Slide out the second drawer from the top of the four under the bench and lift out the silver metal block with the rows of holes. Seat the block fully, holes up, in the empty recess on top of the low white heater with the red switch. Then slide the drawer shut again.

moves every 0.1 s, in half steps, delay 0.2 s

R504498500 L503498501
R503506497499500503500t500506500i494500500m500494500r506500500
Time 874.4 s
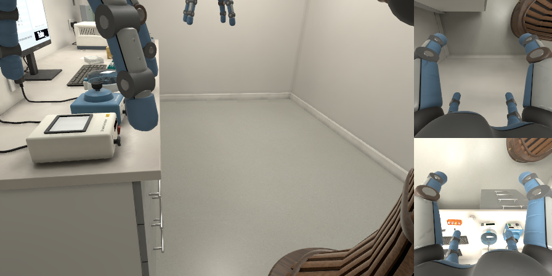C526 R500516536500600500442500419195t500390679i609500679m500609679r391500679e602461555 L465520315500600500558500581195t500610679i610500679m500390679r390500679e489459415

R501520488499500507500t500512500i489500500m500489500r511500500
R501540478497500512500i489500500m500489500r511500500
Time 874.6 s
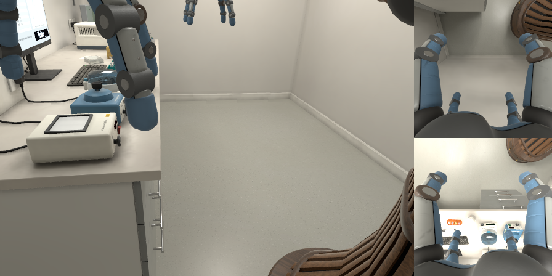C526 R500516536500600500442500419195t500391679i609500679m500609679r391500679e602461555 L465520315500600500558500581195t500610679i610500679m500390679r390500679e489459415

R501562469495500518500t500509500i489500500m500489500r511500500e527546525
R502580460494500525500t500506500i489500500m500489500r511500500e536556530
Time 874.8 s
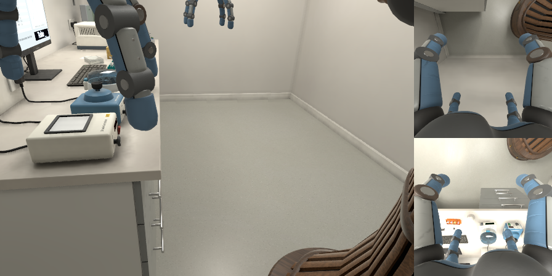C526 R499519534497600500442498419182t500399679i601500679m500601679r399500679e603463556 L465520315500600500558500581195t500610679i610500679m500390679r390500679e489459415

R502590455493500529500t500505500i489500500m500489500r511500500e539574533
R500594452492498530500t500505500i489500500m500489500r511500500e537582529
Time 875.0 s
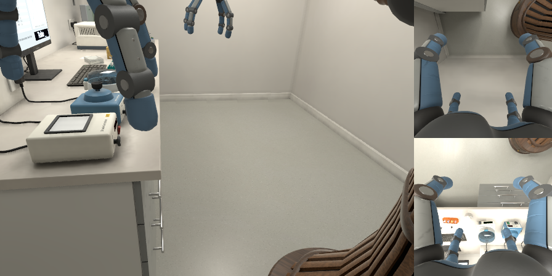C526 R499527530489599498442492419171t500404679i595500679m500595679r405500679e606467559 L465520315500600500558500581195t500610679i610500679m500390679r390500679e489459415

R499596450492498530500t500507500i489500500m500489500r511500500e540586526
R501598449494500531500t500508500i489500500m500489500r511500500e538588520
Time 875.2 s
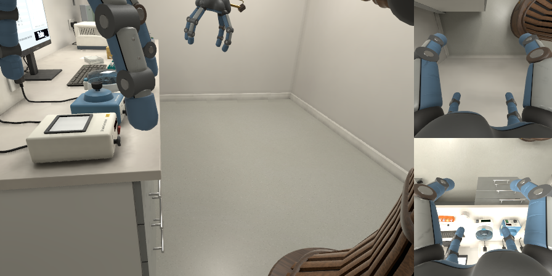C526 R498537525478598496443484419161t500407679i588500679m500588679r412500679e610474562 L465520315500600500558500581195t500610679i610500679m500390679r390500679e489459415

R501596449494500531500t500508500i489500500m500489500r511500500e538594516 Le502502504
R499596450494500531500t500508500i489500500m500489500r511500500e532602508
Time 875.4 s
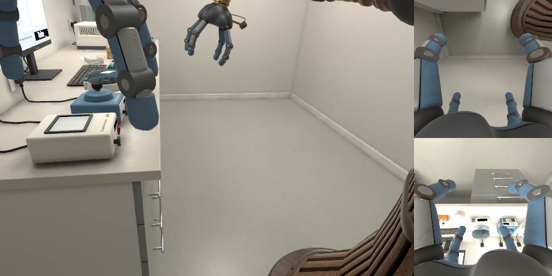C526 R497548520468594493446476419150t500412679i582500679m500582679r418500679e615483565 L465520315500600500558500581195t500610679i610500679m500390679r390500679e489459415

R498598448494500531500t500509500i489500500m500489500r511500500e535606504
R498598448494500531500t500509500i488500500m500488500r512500500
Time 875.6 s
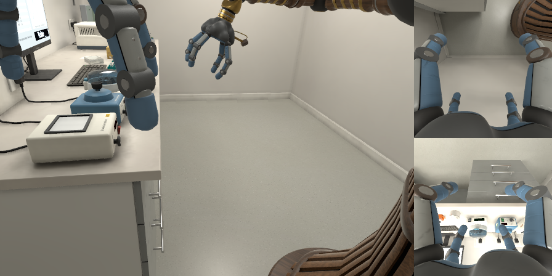C526 R496558514457590492449468420139t500417679i575500679m500575679r425500679e619492567 L465520315500600500558500581195t500610679i610500679m500390679r390500679e489459415

R498598448494500531500t500509500i488500500m500488500r512500500
R499598450495500533500t500509500i488500500m500488500r512500500
